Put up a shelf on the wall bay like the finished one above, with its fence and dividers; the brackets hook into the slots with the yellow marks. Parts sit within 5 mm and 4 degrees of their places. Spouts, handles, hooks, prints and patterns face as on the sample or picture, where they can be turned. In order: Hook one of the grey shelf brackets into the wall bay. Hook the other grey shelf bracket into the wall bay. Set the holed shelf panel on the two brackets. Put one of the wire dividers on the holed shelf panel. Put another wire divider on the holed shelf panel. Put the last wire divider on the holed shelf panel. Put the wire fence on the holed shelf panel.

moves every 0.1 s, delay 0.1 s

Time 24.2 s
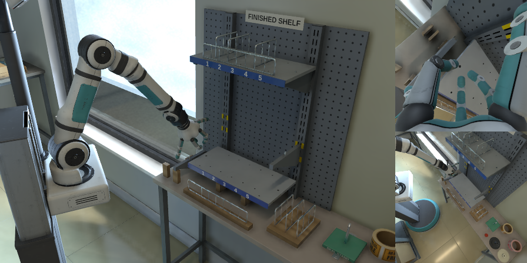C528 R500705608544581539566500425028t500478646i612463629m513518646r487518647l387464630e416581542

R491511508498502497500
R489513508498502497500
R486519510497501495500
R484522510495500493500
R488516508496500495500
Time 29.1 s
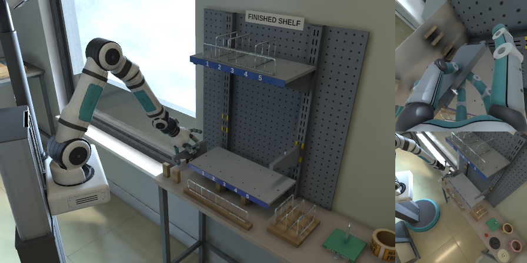C528 R496712615558575533562487422011t500485646i589471645m507511645r494511646l403468642e416583550

R505453485507498494500
R508456482505497497500
R512463484502497500500
R514469486500496502500m493480487r507477485
R511478492499496503500
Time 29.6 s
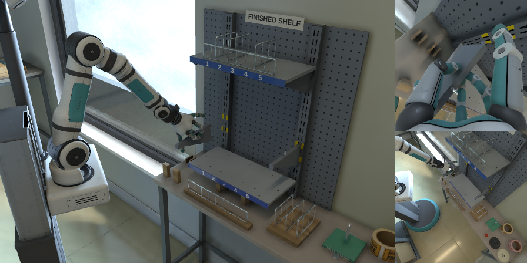C528 R501690608558570542566490425011t500485646i589471645m507511645r494511646l403468642e407576536

R506488497499498503500
R506494498499500502500
R507495496498501501500
R507494496497502501500m494480487r507477485
R506493498497502502500
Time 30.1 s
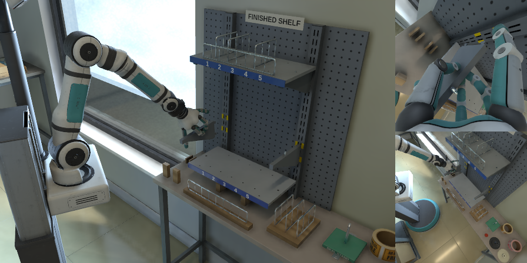C528 R505687607554574540567491427010t500485646i589471645m506511645r493510646l403468642e407576535

R505493499
R505493500499500501500
R505494499498500502500m495480487r506477485
R505493499498500502500
R509493503499500502500
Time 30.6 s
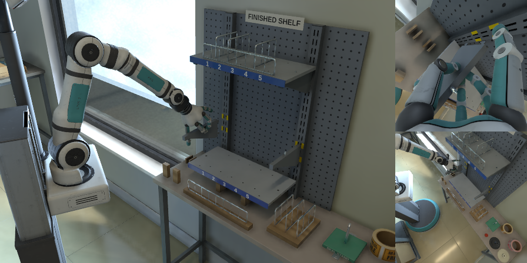C528 R508684607552577536567490426010t500485646i589471645m507511645r493510646l403468642e408577536

R516493510499501502500
R516495511t500527480m496480488r505477486
R510497508
R504497503500500500500
hold
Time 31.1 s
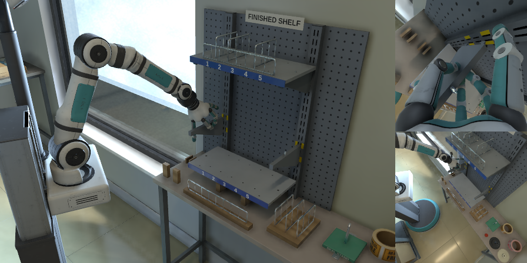C528 R515683613551579535566490426010t500485646i589471645m507511645r493510646l403468642e413579539

R499498499
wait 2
R500498499m497480488r504478486
R502498501500498501500
R505499503499496502500
R507498505500497502500
